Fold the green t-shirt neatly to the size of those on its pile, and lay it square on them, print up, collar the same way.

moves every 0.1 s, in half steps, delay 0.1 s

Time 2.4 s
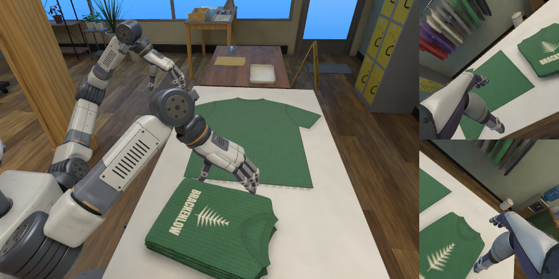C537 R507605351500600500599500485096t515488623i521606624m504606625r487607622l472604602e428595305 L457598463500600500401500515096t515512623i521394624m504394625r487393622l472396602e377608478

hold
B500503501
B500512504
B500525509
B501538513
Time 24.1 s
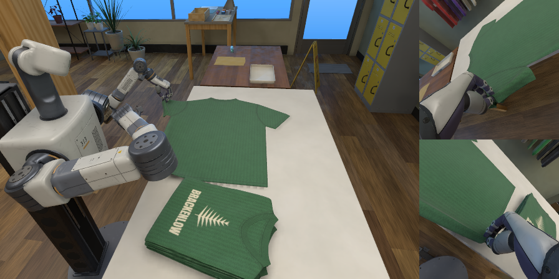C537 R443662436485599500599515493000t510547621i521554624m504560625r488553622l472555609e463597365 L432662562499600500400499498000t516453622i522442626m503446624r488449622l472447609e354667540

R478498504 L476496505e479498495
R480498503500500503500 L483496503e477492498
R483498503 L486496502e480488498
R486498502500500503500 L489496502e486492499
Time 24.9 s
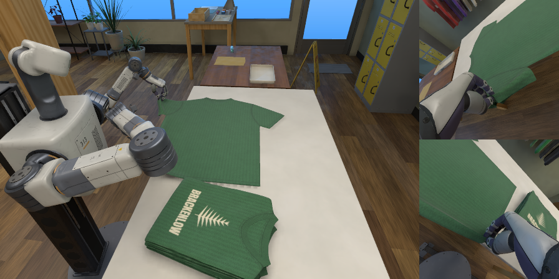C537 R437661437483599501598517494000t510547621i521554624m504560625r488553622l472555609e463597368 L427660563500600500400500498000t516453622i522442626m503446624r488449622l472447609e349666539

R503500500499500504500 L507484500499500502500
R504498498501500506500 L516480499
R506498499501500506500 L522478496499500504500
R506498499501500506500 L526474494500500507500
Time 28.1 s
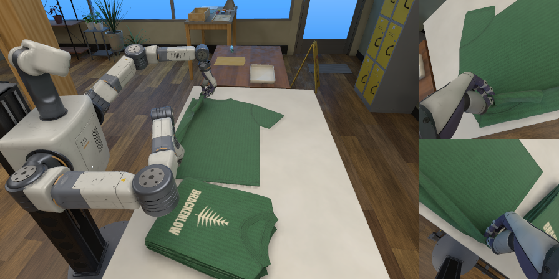C537 R452665434444582504582557495000t510548621i521554624m504560625r488553622l472555609e465612350 L489653554451587499413451498000t516453621i523442626m504446624r488449622l472447609e409597551

R508508499500500507500 L535534493500500507500e555488468
R510508500499500509500 L534536495500500507500e555488466
R508506499499500509500 L532536496501500506500e555494466
R508506499501500508500 L530538497501500506500e548508471
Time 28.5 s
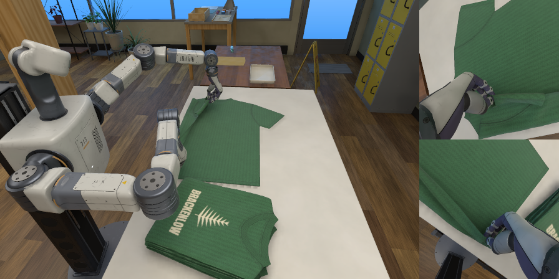C537 R454666434439579504579561495000t510548621i521554624m504560625r488553622l472555609e465614350 L496660553446584498416446498000t516453621i523442626m504446624r488449622l472447609e421595545

R507506497503500507500 L525536496501500506500
R506504499 L517524497
hold
L500500500500500500500
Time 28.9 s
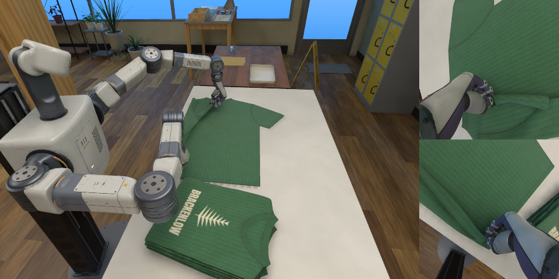C537 R455667434436577505576564495000t510548621i521554624m504560625r488553622l472555609e465616349 L500666552443582499418443498000t516453621i523442626m504446624r488449622l472447609e429598540

R497500500
hold
hold
hold
R506502499498500503500 L504502501
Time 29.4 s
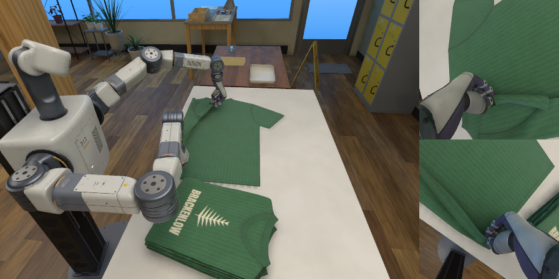C537 R455667434436577505577564495000t510548621i521554624m504560625r488553622l472555609e465616349 L500666552443582499418443498000t516453621i523442626m504446624r488449622l472447609e429598539

R508502499499500504500 L510504500500500497500
R514504498500500507500 L517506497499500494500
R517504497501500508500 L520506497500500493500
R518504496501500508500 L520506497500500493500
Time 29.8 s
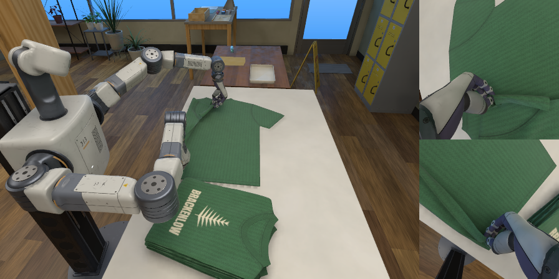C537 R456668434434575504575566495000t510548621i521554624m504560625r488553622l472555609e465617349 L502667552444583499417444498000t516453621i523442626m504446624r488449622l472447609e430598539

R518504496500500507500 L520506497500500493500
R518504496499500509500 L520506497500500493500
R517504497499500509500 L520506497500500493500
R516504499500498507500 L517506497e508498489
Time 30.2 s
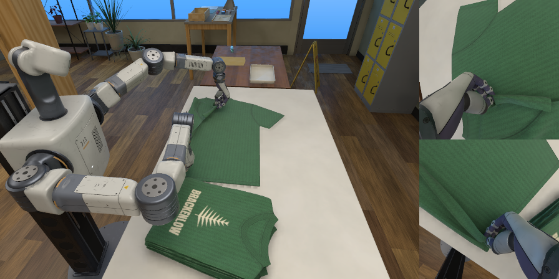C537 R460668433430571504571570495000t510548621i521554624m504560625r488553622l472555609e465618349 L506668551448586499414448498000t516453621i523442626m504446624r488449622l472447609e432599538

R513502499501500506500 L514504498501500496500e510494490
L508502499e505494494
hold
hold
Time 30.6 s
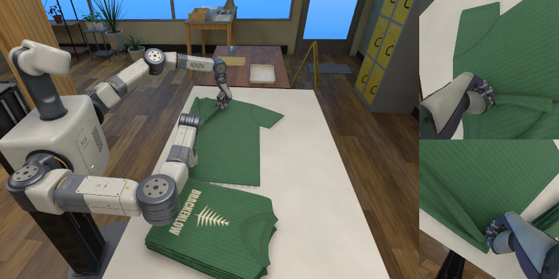C537 R462669433427568504568573495000t510548621i521554624m504560625r488553622l472555609e465620349 L509669551451587499413451498000t516453621i523442626m504446624r488449622l472447609e433599537

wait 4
Rt510530482
R500498500t508520489i499487494m501490496r500502500l500502500 Lt503478488i497518492m500506497r500498500l500498500
Rt506500499i500499499m500497498r500507500l500506500 L502498501498500499500t500499498i498506497m500498499r499492500l500494500
R498496499501500498500t505486504i500507501m500501500r500509500 Lt499513503i499498500m500494501r500492500l500493500
